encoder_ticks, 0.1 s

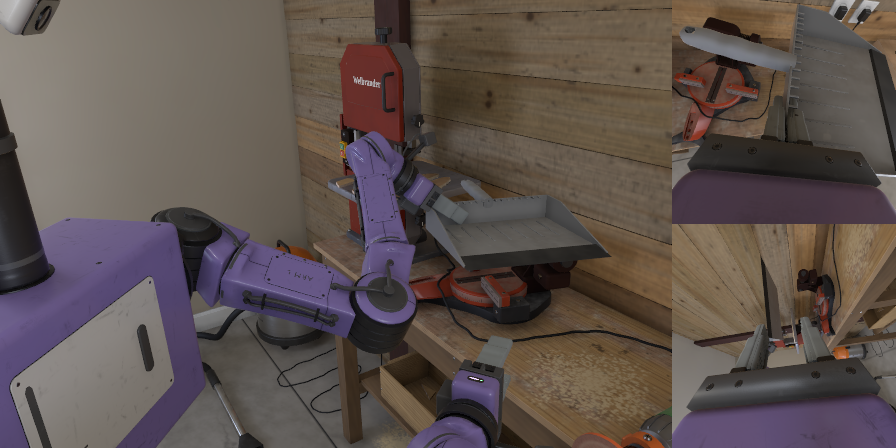R joints 81 2 76 76 83 -19 101, 504 281 254, 21 98 0, 0 0 -100, 46. L joints 68 3 -109 114 -70 131 -110, 411 649 322, 72 31 -62, 44 -90 6, 7. Torso joints 791. Camera 518 -371 714, -31 88 -37, 95 30 -7
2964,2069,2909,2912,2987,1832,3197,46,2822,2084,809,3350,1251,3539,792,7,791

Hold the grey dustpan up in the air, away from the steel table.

2964,2070,2910,2914,2988,1832,3196,47,2802,2084,816,3321,1246,3642,679,0,791
